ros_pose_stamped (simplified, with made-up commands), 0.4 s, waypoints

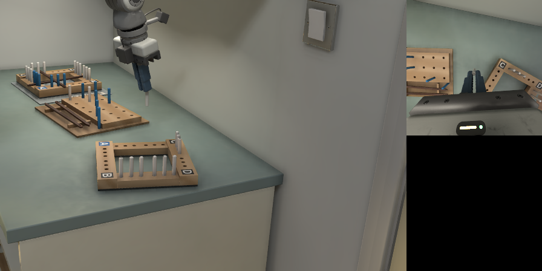R 691 151 943, 26 5 -96, 21 -98 0, 6. Base. Camera 107 -962 1303, 53 77 -36, 83 -55 5
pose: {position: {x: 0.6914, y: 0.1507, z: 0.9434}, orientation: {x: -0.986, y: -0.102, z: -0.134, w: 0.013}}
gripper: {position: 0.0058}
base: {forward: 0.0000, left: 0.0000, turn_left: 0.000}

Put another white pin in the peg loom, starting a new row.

pose: {position: {x: 0.6857, y: 0.0659, z: 0.9274}, orientation: {x: -0.987, y: -0.091, z: -0.134, w: 0.011}}
gripper: {position: 0.0000}
base: {forward: 0.0001, left: 0.0000, turn_left: 0.000}
